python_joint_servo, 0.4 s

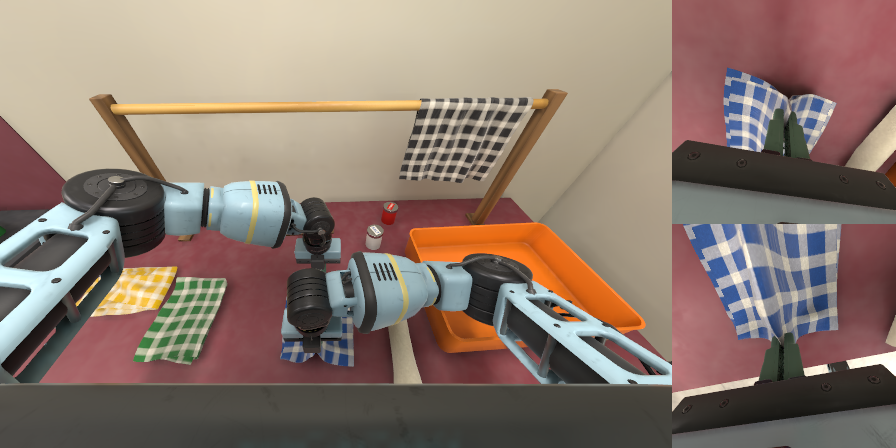R joints 73 7 -91 107 61 -94 98, 288 46 885, 0 1 -100, 2 -100 -1, 3. L joints 99 13 -114 83 -88 66 -110, 469 44 886, -1 -1 -100, 0 -100 1, 4. Torso joints 502. Base. Head 0 45. Camera 116 0 1429, 71 0 -70, 0 -100 0
right.servo_j([1.271, 0.125, -1.580, 1.875, 1.072, -1.637, 1.713])
right.gripper.move(0.003)
left.servo_j([1.734, 0.222, -1.987, 1.442, -1.537, 1.145, -1.923])
left.gripper.move(0.004)
torso.move(0.502)
base.move(0.000, 0.000, 0.000)
head.move(0.001, 0.782)

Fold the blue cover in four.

right.servo_j([1.310, 0.115, -1.530, 1.915, 1.130, -1.703, 1.740])
right.gripper.move(0.001)
left.servo_j([1.784, 0.236, -1.955, 1.487, -1.512, 1.181, -1.906])
left.gripper.move(0.001)
